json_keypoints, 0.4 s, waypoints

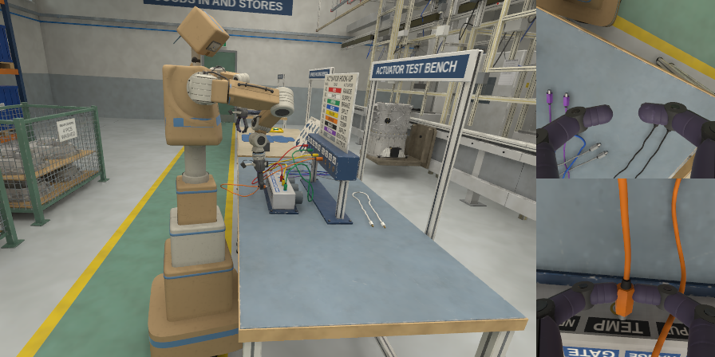R 295 -129 62, 10 -3 -99, 15 99 -1, 9, tips 0 -13 129, 0 12 129. L 303 361 239, 0 -1 -100, -29 96 -1, 22, tips 0 19 130, 0 -19 131. Base. Camera -84 -1385 550, 30 90 -32, 95 -29 5
{"right": {"points": [282.5, -125.9, 181.0, 292.3, -143.6, 61.9, 296.7, -115.1, 61.5], "thumb": [0.0, -13.3, 129.0], "index": [0.0, 12.1, 129.2]}, "left": {"points": [302.5, 361.8, 359.2, 296.4, 381.1, 239.1, 308.6, 341.2, 239.3], "thumb": [0.0, 19.4, 130.2], "index": [0.0, -18.9, 130.5]}, "base": [0.0, 0.0, 0.000]}

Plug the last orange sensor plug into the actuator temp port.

{"right": {"points": [284.7, -127.6, 156.8, 296.8, -140.3, 37.7, 299.6, -120.5, 37.5], "thumb": [0.0, 0.0, 120.5], "index": [0.0, -8.4, 115.7]}, "left": {"points": [302.6, 361.8, 359.2, 296.4, 381.1, 239.1, 308.6, 341.1, 239.3], "thumb": [0.0, 19.8, 130.3], "index": [0.0, -19.5, 130.8]}}
